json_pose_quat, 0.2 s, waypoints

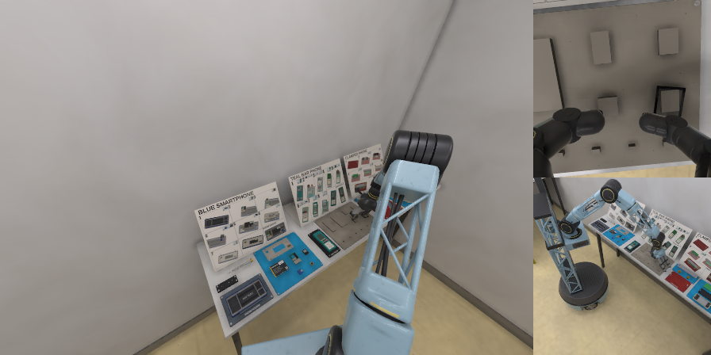R 666 -467 860, 16 3 -99, 23 -97 1, 36, tips 0 -31 158, 30 119 162, 0 29 161, -30 124 157. Base. Camera 27 189 1635, 82 -13 -56, -16 -99 0
{"arm": {"position": [0.666, -0.467, 0.860], "rotation": [0.005, -0.990, -0.117, -0.083], "gripper": 0.036, "thumb": [0.000, -0.031, 0.158], "index": [0.030, 0.119, 0.162], "middle": [0.000, 0.029, 0.161], "ring": [-0.030, 0.124, 0.157]}, "base": [0.000, 0.000, 0.000]}

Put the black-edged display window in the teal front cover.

{"arm": {"position": [0.682, -0.507, 0.856], "rotation": [0.004, -0.989, -0.108, -0.101], "thumb": [0.000, -0.030, 0.158], "index": [0.030, 0.124, 0.156], "middle": [0.000, 0.029, 0.160]}}
